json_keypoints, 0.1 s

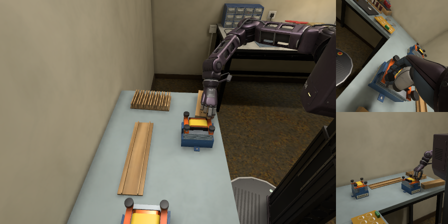R 419 13 115, 0 0 -100, -23 97 0, 19, tips 11 25 105, 20 56 106, 5 57 106, -9 34 55, -18 33 50. Base. Camera 382 652 662, 25 -71 -66, -94 -34 1
{"arm": {"points": [419.0, 12.6, 235.4, 423.4, -6.2, 115.4, 414.5, 31.8, 115.5], "thumb": [11.0, 24.6, 104.7], "index": [20.3, 55.7, 105.9], "middle": [5.4, 56.8, 105.8], "ring": [-8.5, 33.7, 55.4], "little": [-17.6, 32.8, 49.8]}, "base": [0.0, 0.0, 0.000]}

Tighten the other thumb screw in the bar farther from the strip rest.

{"arm": {"points": [418.6, 12.2, 235.2, 418.7, 1.2, 115.2, 418.6, 22.5, 115.2], "thumb": [16.0, 52.9, 92.1], "index": [17.8, 39.4, 99.9], "middle": [4.4, 39.8, 98.3], "ring": [-8.5, 33.7, 53.5], "little": [-17.7, 32.8, 48.3]}, "base": [0.1, -0.1, 0.000]}
